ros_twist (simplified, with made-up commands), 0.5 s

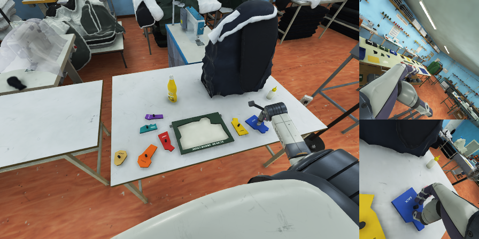R 403 -660 33, -1 1 -100, 52 -85 -1, 22, tips 15 28 124, 24 65 126, 6 65 125, -10 40 66, -22 39 60. L 211 648 635, 31 94 -15, 94 -33 -12, 96, tips 15 12 123, 21 -106 124, 4 -106 125, -13 -107 122, -28 -104 102. Head -24 52. Camera 119 -30 710, 56 -25 -79, -40 -92 0

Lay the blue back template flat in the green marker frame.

right_twist: {linear: {x: 0.000, y: 0.000, z: -0.011}, angular: {x: -0.01, y: 0.01, z: 0.00}}
right_gripper: {position: 0.005}
right_thumb: {thumb_x: 0.000, thumb_y: 0.013, thumb_z: 0.000}
right_index: {index_x: 0.000, index_y: -0.018, index_z: 0.000}
right_middle: {middle_x: 0.000, middle_y: -0.015, middle_z: 0.000}
right_ring: {ring_x: 0.000, ring_y: 0.000, ring_z: 0.000}
right_little: {little_x: 0.000, little_y: 0.000, little_z: 0.000}
left_twist: {linear: {x: 0.000, y: 0.000, z: 0.000}, angular: {x: 0.00, y: 0.00, z: 0.00}}
left_gripper: {position: 0.096}
left_thumb: {thumb_x: 0.000, thumb_y: 0.000, thumb_z: 0.000}
left_index: {index_x: 0.000, index_y: 0.000, index_z: 0.000}
left_middle: {middle_x: 0.000, middle_y: 0.000, middle_z: 0.000}
left_ring: {ring_x: 0.000, ring_y: 0.000, ring_z: 0.000}
left_little: {little_x: 0.000, little_y: 0.000, little_z: 0.000}
head: {pan: 0.00, tilt: 0.00}
